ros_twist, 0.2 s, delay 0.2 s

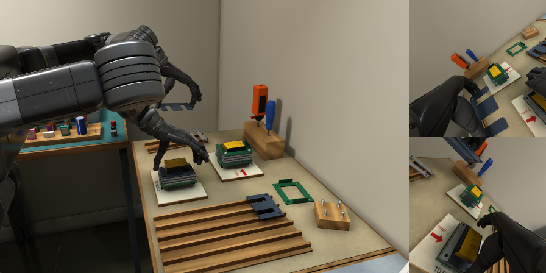R 478 -13 80, 8 -8 -99, 100 3 8, 96, tips 16 -24 117, 21 93 125, 4 98 125, -13 117 115, -28 114 95. L 516 140 203, 0 -1 -100, -100 -1 0, 91, tips 16 25 117, 21 -82 125, 4 -81 126, -13 -117 116, -28 -112 96. Base. Camera 321 -784 529, 26 87 -42, 96 -28 0

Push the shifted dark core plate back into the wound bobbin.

right_twist: {linear: {x: 0.000, y: 0.000, z: 0.000}, angular: {x: 0.00, y: 0.00, z: 0.00}}
right_gripper: {position: 0.096}
right_thumb: {thumb_x: 0.000, thumb_y: 0.000, thumb_z: 0.000}
right_index: {index_x: -0.003, index_y: -0.005, index_z: 0.003}
right_middle: {middle_x: 0.000, middle_y: -0.025, middle_z: 0.000}
right_ring: {ring_x: 0.000, ring_y: 0.000, ring_z: 0.000}
right_little: {little_x: 0.000, little_y: 0.000, little_z: 0.000}
left_twist: {linear: {x: 0.000, y: 0.000, z: 0.000}, angular: {x: 0.00, y: 0.00, z: 0.00}}
left_gripper: {position: 0.076}
left_thumb: {thumb_x: 0.000, thumb_y: 0.000, thumb_z: 0.000}
left_index: {index_x: 0.000, index_y: 0.000, index_z: 0.000}
left_middle: {middle_x: 0.000, middle_y: 0.000, middle_z: 0.000}
left_ring: {ring_x: 0.000, ring_y: 0.000, ring_z: 0.000}
left_little: {little_x: 0.000, little_y: 0.000, little_z: 0.000}
cmd_vel: {linear: {x: 0.000, y: 0.000}, angular: {z: 0.00}}
